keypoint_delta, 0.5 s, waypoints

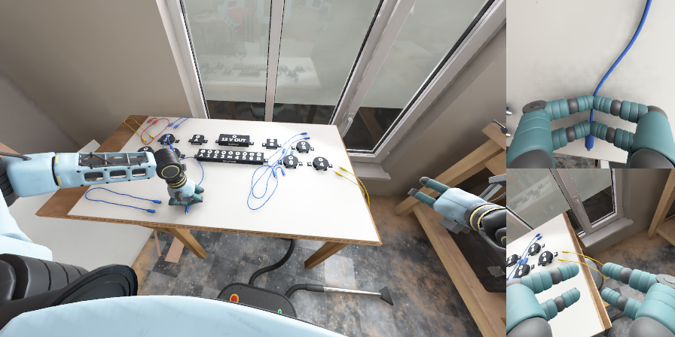R 470 400 241, 16 62 76, 85 30 -43, 25, tips 19 -21 109, 19 21 109, -19 21 109, -19 -21 109. L -242 579 312, 0 100 0, 99 0 12, 0, tips 19 8 106, 19 -2 108, -19 -6 107, -19 6 106. Base. Head 12 50. Camera 589, 0 77 64, 100 0 0

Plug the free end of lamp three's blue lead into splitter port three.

R499500500505501498497498502t500500500i500500499m500500499r500500499 L499471500500500499500500499t500497500i500506495m500505497r500495498 B500500500
